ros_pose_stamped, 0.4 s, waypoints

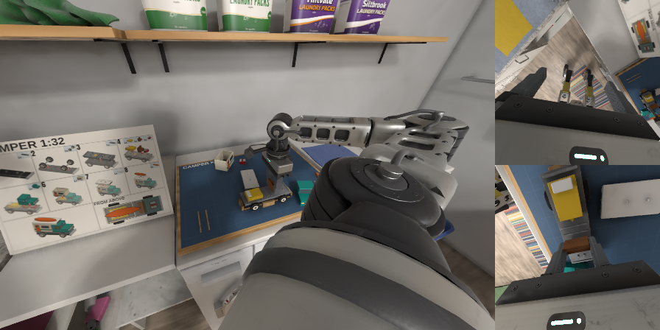R 233 -473 85, 0 0 -100, 78 -62 0, 42. L 457 102 344, 0 0 -100, 0 -100 0, 110. Base. Head -58 36. Camera 87 -74 469, 43 -69 -59, -85 -53 0
right_pose: {position: {x: 0.2327, y: -0.4735, z: 0.0847}, orientation: {x: -0.901, y: -0.434, z: 0.000, w: 0.001}}
right_gripper: {position: 0.0417}
left_pose: {position: {x: 0.4574, y: 0.1019, z: 0.3443}, orientation: {x: 1.000, y: 0.001, z: 0.000, w: 0.000}}
left_gripper: {position: 0.1100}
base: {forward: 0.0000, left: 0.0000, turn_left: 0.000}
head: {pan: -1.012, tilt: 0.627}

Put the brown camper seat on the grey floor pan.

right_pose: {position: {x: 0.2330, y: -0.4741, z: 0.0796}, orientation: {x: -0.901, y: -0.434, z: -0.001, w: 0.001}}
right_gripper: {position: 0.0376}
left_pose: {position: {x: 0.4574, y: 0.1026, z: 0.3445}, orientation: {x: 1.000, y: 0.001, z: 0.000, w: 0.000}}
